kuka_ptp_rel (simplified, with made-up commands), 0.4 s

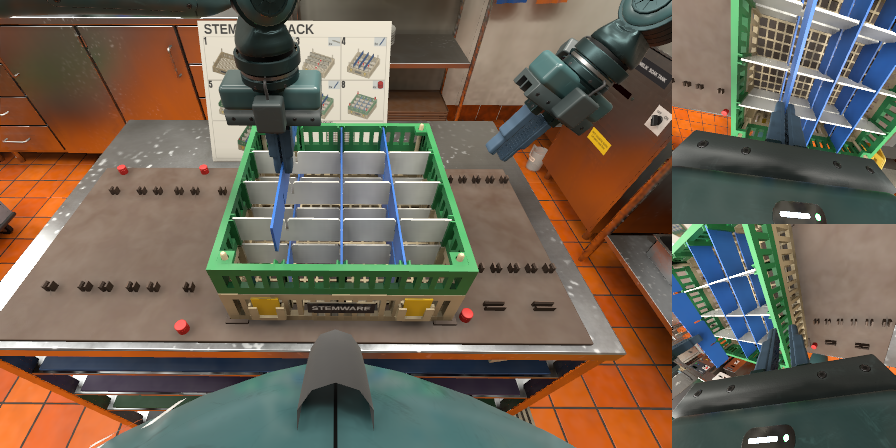R joints 106 54 -107 83 127 -75 23, 519 -245 214, 1 50 -86, -1 -86 -50, 15. L joints 114 22 -110 90 111 -80 62, 481 73 216, 2 0 -100, -1 -100 0, 2. Torso joints 467. Base. Head 0 48. Camera 108 0 503, 67 0 -74, 0 -100 0

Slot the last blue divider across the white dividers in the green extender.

L: PTP_REL {A1 -0.61, A2 0.33, A3 -0.48, A4 1.30, A5 -1.63, A6 1.69, A7 1.06}
L: GRIP(0.0)
